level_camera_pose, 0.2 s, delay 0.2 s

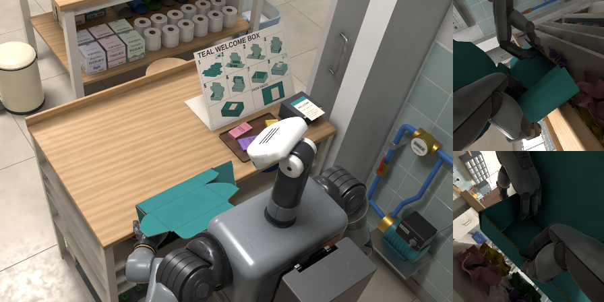R 18 1378 933, -51 60 62, -52 -79 33, 0, tips 17 40 123, 24 55 124, 6 52 124, -13 48 120. L -112 1304 909, -51 31 80, -84 3 -55, 43, tips 17 -18 124, 26 -78 125, 6 -78 125, -15 -75 121. Base. Camera 1357, 8 73 68, 99 -10 0
R504845483449560562448421533000t500500500i500500500m500500500r500500500 L472826477449531580416503445043t500500500i500500500m500500500r500500500 B500500500

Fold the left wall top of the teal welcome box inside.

R504845484449560562448422534000t506537479i498480490m500489494r500497499 L471826477453530583414505449030t500490498i500506499m500503499r500503500
